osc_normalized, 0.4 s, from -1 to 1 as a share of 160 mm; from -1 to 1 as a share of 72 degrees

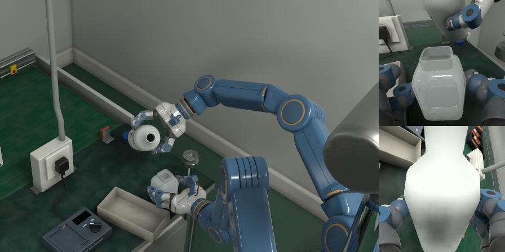R 674 -179 149, 35 77 -53, 77 9 63, 65, tips 0 -45 116, 15 43 117, -15 43 117. L 546 -139 67, 98 -13 -14, -14 -99 -3, 64, tips 0 36 115, 15 -60 117, -15 -41 117. Camera -183 787 1303, 45 -61 -65, -76 -65 8

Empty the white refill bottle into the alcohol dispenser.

[0.079, -0.017, 0.060, 0.209, 0.184, -0.160, 0.12, 0.000, 0.000, 0.000, 0.000, 0.000, 0.000, 0.000, 0.000, 0.000, 0.000, 0.000, 0.000, 0.000, 0.000, 0.000, 0.15, 0.000, 0.000, 0.000, 0.000, 0.000, 0.000, 0.000, 0.000, 0.000]
